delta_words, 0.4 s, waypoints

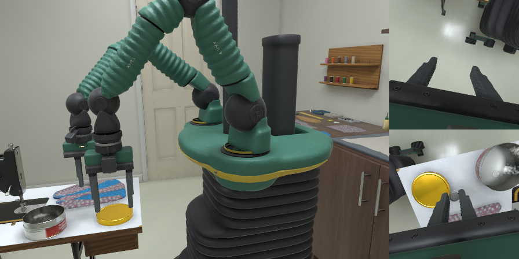R -370 377 896, -1 100 -1, -97 -1 -22, 21. L -215 345 676, 0 100 0, 97 0 23, 70. Base. Camera 520, -1 23 97, 100 3 0

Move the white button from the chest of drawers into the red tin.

R left 128 down 44 near 61 tipnear 2 tipleft 3 close 4 L right 0 tipaway 0 B500500500
